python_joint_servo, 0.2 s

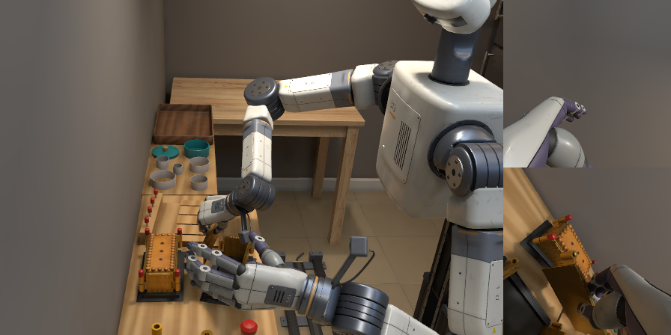R joints 73 27 -109 104 32 -99 85, 505 -172 154, -9 -52 -85, 99 -14 -2, 0, tips 18 45 123, 23 59 124, 4 57 125, -13 58 120, -27 63 109. L joints -1 24 28 123 80 -43 45, 518 317 473, 52 -85 3, -84 -52 -19, 96, tips 15 12 123, 21 -106 124, 4 -106 125, -13 -107 122, -28 -104 102. Torso joints 899. Base. Camera 575 958 953, -12 -87 -47, -99 11 6
right.servo_j([1.271, 0.469, -1.895, 1.810, 0.552, -1.736, 1.475])
right.gripper.move(0.000)
right.move_thumb(0.018, 0.045, 0.123)
right.move_index(0.023, 0.059, 0.124)
right.move_middle(0.004, 0.057, 0.125)
right.move_ring(-0.013, 0.058, 0.120)
right.move_little(-0.027, 0.063, 0.109)
left.servo_j([-0.021, 0.417, 0.495, 2.140, 1.403, -0.757, 0.782])
left.gripper.move(0.096)
left.move_thumb(0.015, 0.012, 0.123)
left.move_index(0.021, -0.106, 0.124)
left.move_middle(0.004, -0.106, 0.125)
left.move_ring(-0.013, -0.107, 0.122)
left.move_little(-0.028, -0.104, 0.102)
torso.move(0.899)
base.move(0.000, 0.000, 0.000)

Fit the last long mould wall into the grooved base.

right.servo_j([1.238, 0.412, -1.867, 1.748, 0.581, -1.798, 1.525])
right.move_thumb(0.019, 0.068, 0.112)
right.move_index(0.021, 0.046, 0.119)
right.move_middle(0.005, 0.052, 0.123)
right.move_ring(-0.013, 0.055, 0.119)
left.servo_j([-0.022, 0.417, 0.496, 2.141, 1.403, -0.757, 0.782])
